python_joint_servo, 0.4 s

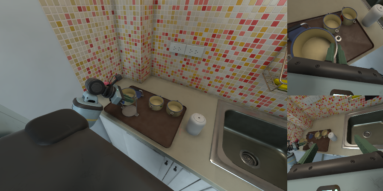R joints 37 99 26 141 103 -62 -128, 362 -269 1271, 73 36 -58, 28 -93 -24, 110. L joints 27 24 20 123 56 -95 154, 467 333 976, 60 -43 -68, -59 -81 -1, 8. Torso joints 466. Base. Head 32 42. Camera 145 44 1392, 63 40 -67, 53 -85 0
right.servo_j([0.641, 1.729, 0.462, 2.468, 1.790, -1.088, -2.227])
right.gripper.move(0.110)
left.servo_j([0.472, 0.418, 0.345, 2.154, 0.975, -1.664, 2.686])
left.gripper.move(0.008)
torso.move(0.466)
base.move(0.000, 0.000, 0.000)
head.move(0.561, 0.732)

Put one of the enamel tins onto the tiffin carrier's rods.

left.servo_j([0.340, 0.344, 0.330, 2.053, 0.914, -1.490, 2.514])
left.gripper.move(0.000)
head.move(0.560, 0.732)
